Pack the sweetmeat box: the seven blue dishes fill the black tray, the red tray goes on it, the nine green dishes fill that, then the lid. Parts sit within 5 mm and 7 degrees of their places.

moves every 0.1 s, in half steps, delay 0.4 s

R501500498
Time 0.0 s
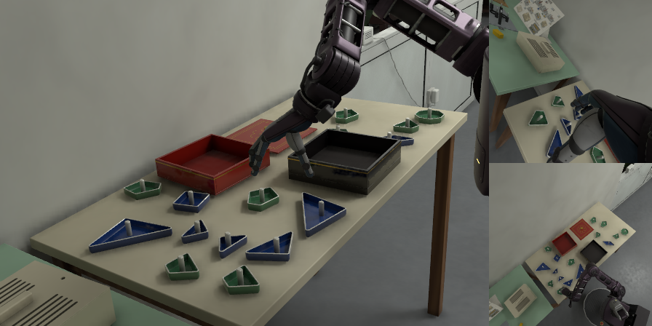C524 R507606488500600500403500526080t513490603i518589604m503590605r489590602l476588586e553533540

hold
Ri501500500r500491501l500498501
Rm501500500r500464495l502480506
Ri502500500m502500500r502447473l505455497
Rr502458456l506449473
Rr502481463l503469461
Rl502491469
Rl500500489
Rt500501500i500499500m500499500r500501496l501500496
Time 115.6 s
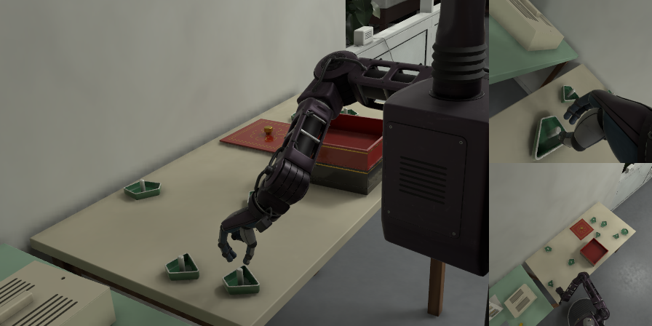C524 R485650489496600502412495548019t513523604i520555605m505555605r492533555l482532550e540578529

R500512497
R500524497500500503500
R500528497
R501524498500500500500
R500518497
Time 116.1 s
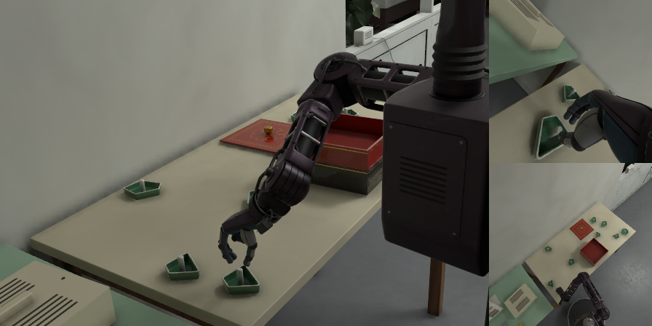C524 R485651489496600502412495548019t513523604i520555605m505555605r492533555l482532550e540578529

R500512497
hold
hold
hold
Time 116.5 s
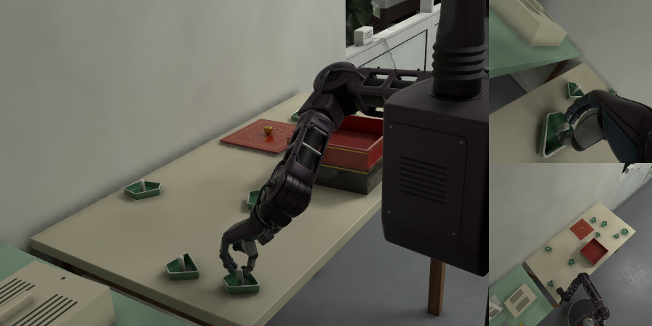C524 R485657489495600502412495548019t513523604i520555605m505555605r492533555l482532550e539583528

Rt500505500i500496500m500496500
hold
Ri500496500m500496500
Rt500504500i500496500m500496500
Rt500504500i500496500m500496500
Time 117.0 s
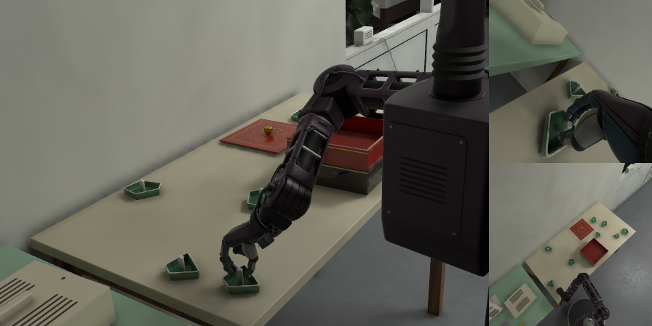C524 R485657489495600502412495548017t513524604i520554605m505554605r492533555l482532550e539584528

Rt500504500i500496500m500495500
Rt500501500i500498500m500499500
Rt500505498m500498499r500500499l500500499
R500494497t500506498i500499499r500500498l501500498
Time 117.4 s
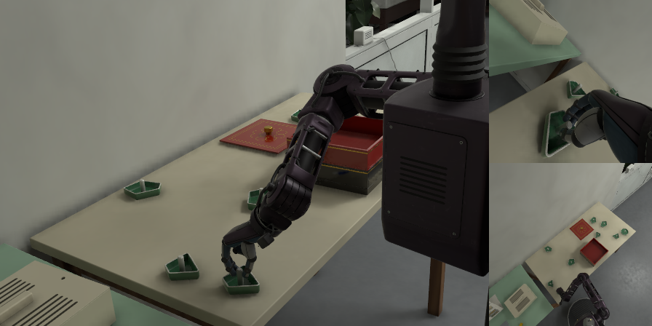C524 R485657489495600502412495548008t513529605i520549605m505549605r492533555l482532550e539584528

R501484498t500507498i499497499m500496498r500500497e497484498
R502468504l501500498
R505454513r500500498
R512446535500502500500l500501498
R523448561500506500500e552450537
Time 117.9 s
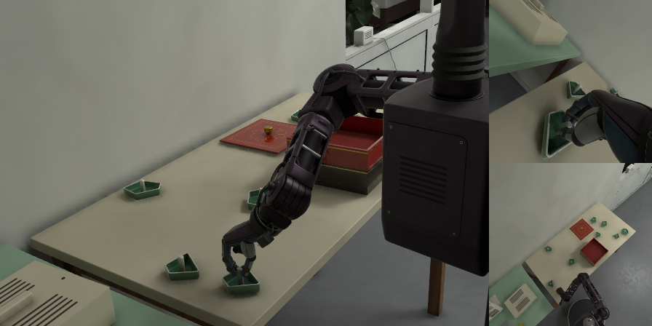C524 R485656489495600502412495548006t513530604i520549605m506549605r492533554l483532549e539582528

R533454585500510500500i500497499r500501499e572452544
R542464603501512498500e588464546
R550470612501514498500e601468545
R553470612500516500500e602470536
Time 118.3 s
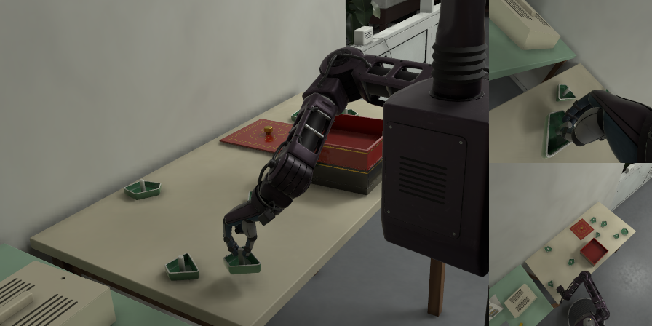C524 R487646497495600502413494550006t513530605i520548605m506549605r492533552l482533546e546573534

R556470611500516500500e608474528
R559470611501518498500e606476519
R564468607503520500500e604488513
R567468606502522501500e603502507
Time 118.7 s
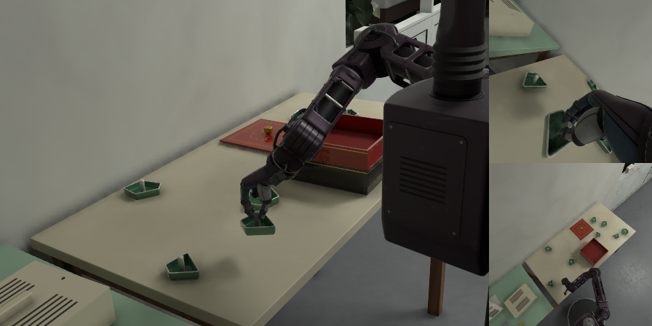C524 R497639520495600503419495558006t513530604i520548605m506549605r492534551l482533546e567566543

R571470604501524498500e602506502
R574470599501524498500e591502493
R576470596500526500500e581506489
R579470593500528500500e583520488
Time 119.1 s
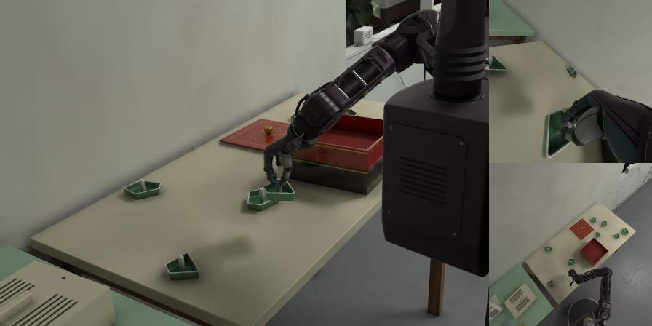C524 R511632544495600504428494569006t513530604i520548605m506549605r492534551l482533546e590564546

R584472592501530498500e575520485
R588478590501530498500e562512483
R589480588501532498500t502506499r499501499e558508480
R593482583501532498500e547510482
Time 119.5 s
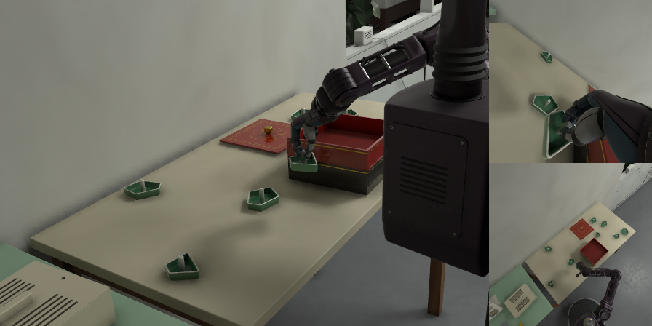C524 R527626566496600504442495582006t513530604i520548605m506549605r492534551l482533546e608566544

R597484581501534498500e544514483
R597488577500536500500e535514486
R589494568501534498500e526506487
R574500555503530500500
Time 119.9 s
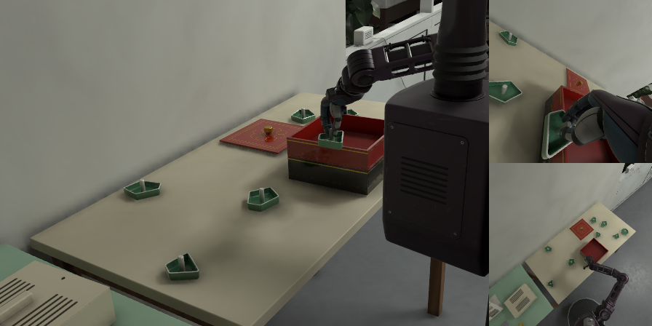C524 R547622585498600504462495593006t514530605i520548605m506548605r492535550l482534546e620568540

R554508538503522500500
R530512519501512498500
R513508507
Rt500507498m499497499
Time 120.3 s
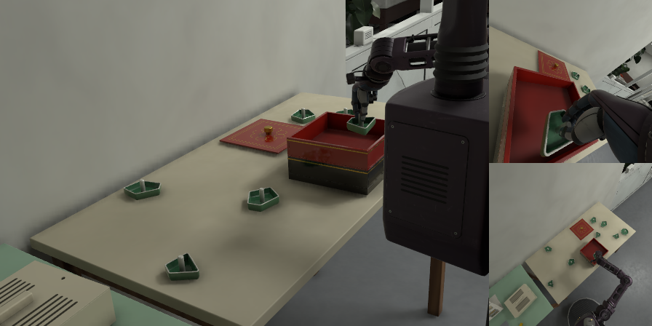C524 R566621600499600505486495599006t514530605i520548605m506548605r491535550l482534546e626570538

R498500499
hold
hold
R500500497496496502500
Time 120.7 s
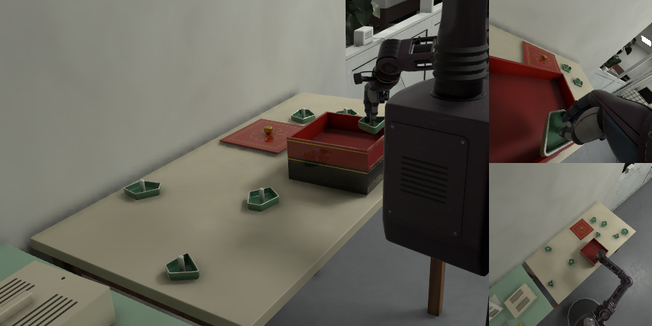C524 R570623603500600505491495599006t514530605i520548605m506548605r491535550l482534546e627571537

R501506498492494504500
R500518500492496504500
R498528499
R498534499
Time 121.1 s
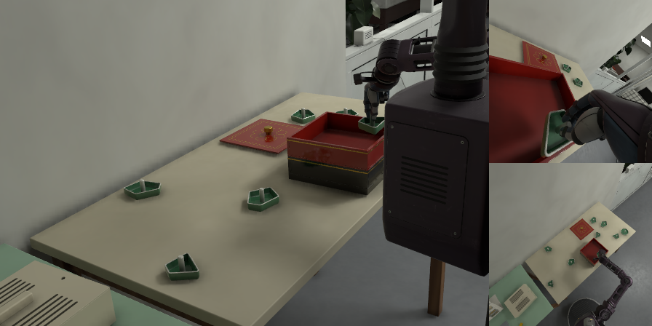C524 R570623603499600504490496599005t513530605i520548605m505548605r491535550l482534546e627571537

R500534497
R500532497
R500528497
R500526497
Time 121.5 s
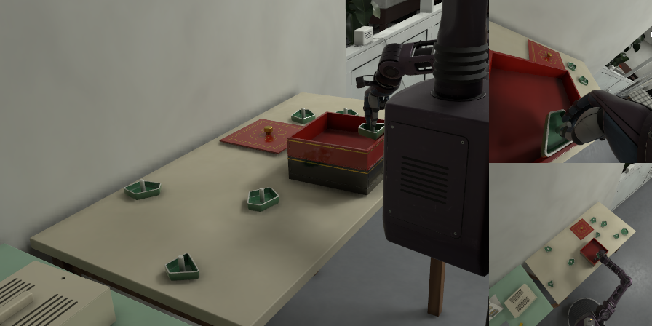C524 R570629603497600500488500599005t513530605i520548605m505548605r491535550l482534546e626572538

R500522497
R498516499
R500512497
R500506497t499506498m500498499
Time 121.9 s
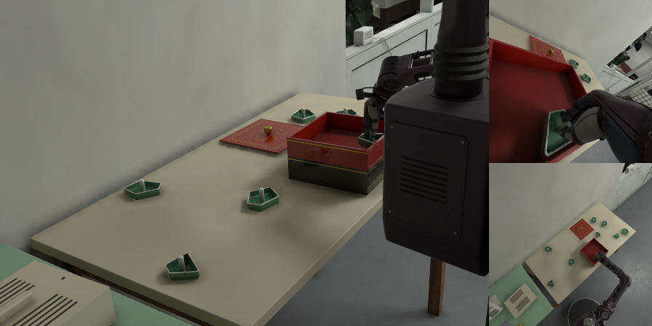C524 R570636603497600500488500599005t513530605i520548605m505548605r491535550l482534546e625574538

R500502497
hold
hold
R498496499
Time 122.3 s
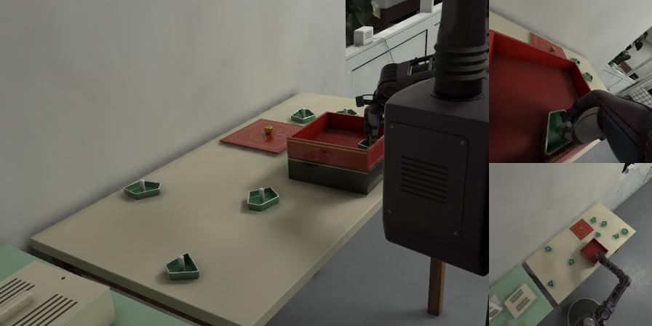C524 R570639603497600500488499599005t513530605i520548605m505548605r491535550l482534546e625574539

R498494499
R500494497500504497500
R500498497498508496500
R500500497498508499500
R500504497
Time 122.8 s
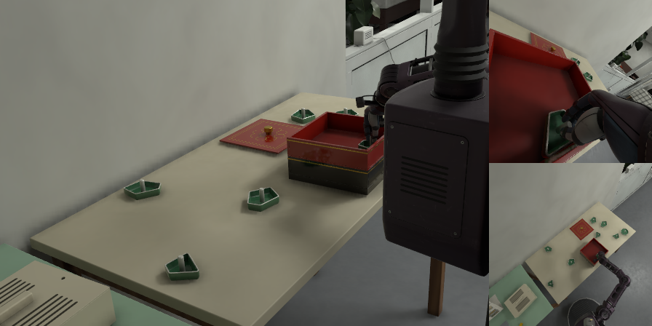C524 R570639603497600500488499599005t512530605i520548605m505548605r491535550l482534546e625574539

hold
hold
hold
hold
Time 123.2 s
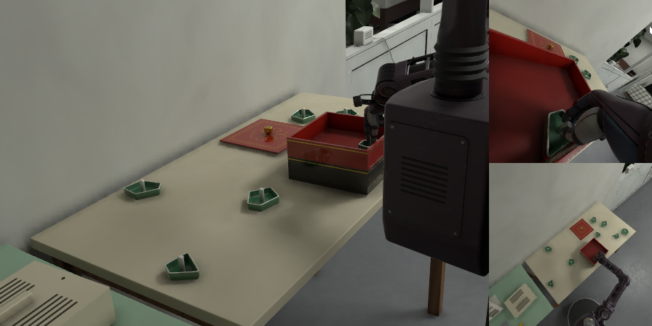C524 R570639603498600499493501600005t512530605i520548605m505548605r491535550l482534546e624574539

Rt501505498
Rt500502500i500499500m500499500
Rt500499500i500501500m500501500
Rt500497500i500503500m500503500
Rt500495500i500505500m500505500
Rt500494500i500507500m500507500r500500502l500500501
Rt500496500i500504500m500504500r500499504l500500502
Rl500500502
hold
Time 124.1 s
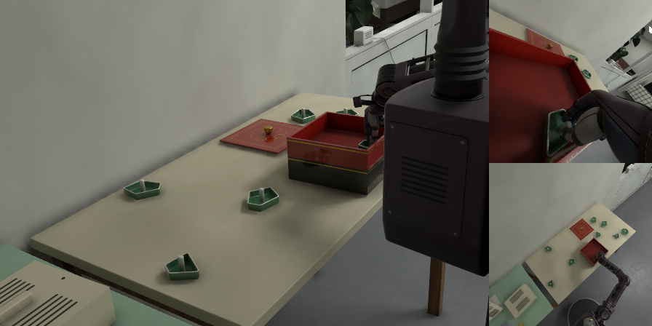C524 R570639603498600499493501600010t512528605i520550605m505550605r491535550l482534546e624574539

R498488499r500500502l500500501
R498478499l500500501
R495464497l500500501
R487454493501496498500
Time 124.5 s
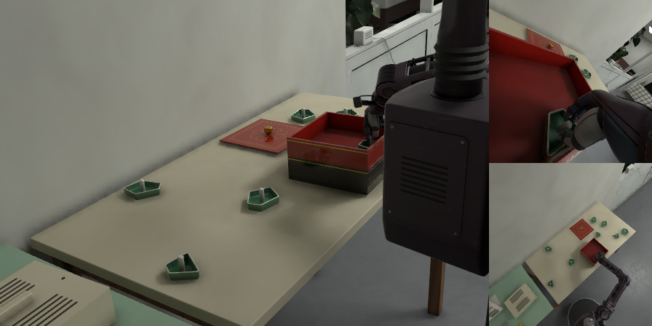C524 R570639603498600499493501600019t512523605i520555605m505555605r491534554l482533548e624574539

R466454486501486498500
R443464477500476500500
R417482468502464501500
R399498460503456500500
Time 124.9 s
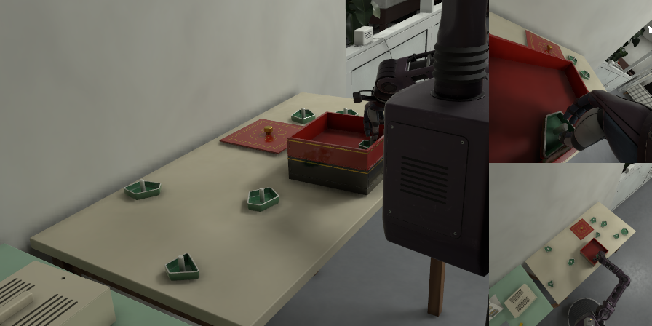C524 R570634603499600499493500600019t512523605i520555605m505555605r491534555l482533549e624573539

R389508455503454500500
R383510454502452501500e442492520
R383518454502452501500e434496520
R387524456503452502500e428498518
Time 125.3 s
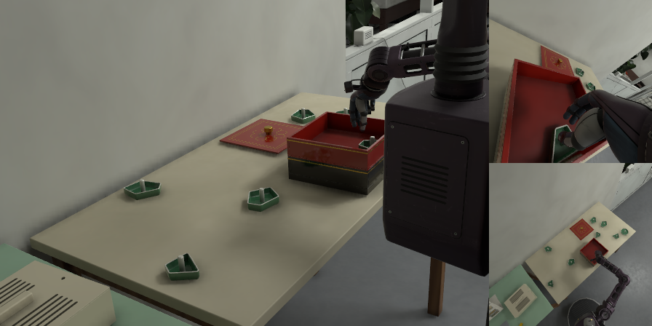C524 R556628598499600500472499596019t512523605i520555605m505555605r491534556l482533549e619571541

R391534457503454502500
R393540458503454502500
R395548457500456503500
R402552462500458503500
